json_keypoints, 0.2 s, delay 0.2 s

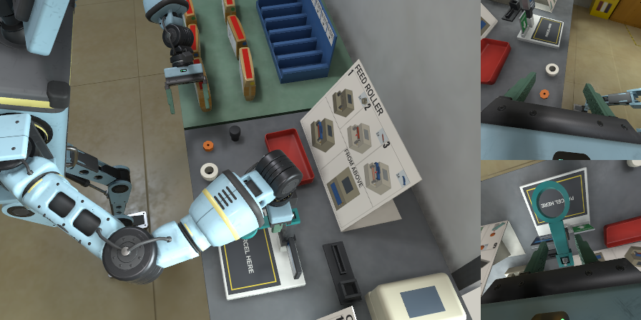R 575 -396 1000, 1 0 -100, 0 100 0, 53. L 418 16 950, 0 -81 -58, -100 1 -1, 93. Base. Camera 439 -758 1875, 9 52 -85, 98 -18 -1
{"right": {"points": [573.9, -395.9, 1119.5, 574.5, -432.2, 999.5, 574.7, -359.5, 999.5]}, "left": {"points": [417.7, 112.9, 1020.2, 361.1, 16.2, 949.2, 474.1, 14.9, 950.8]}, "base": [0.0, 0.0, 0.000]}

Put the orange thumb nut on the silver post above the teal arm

{"right": {"points": [553.6, -326.4, 1136.1, 554.9, -369.5, 1015.8, 553.0, -281.6, 1016.5]}, "left": {"points": [417.8, 194.1, 1020.2, 361.0, 97.4, 949.4, 474.1, 96.0, 950.9]}, "base": [-0.1, 0.1, 0.000]}
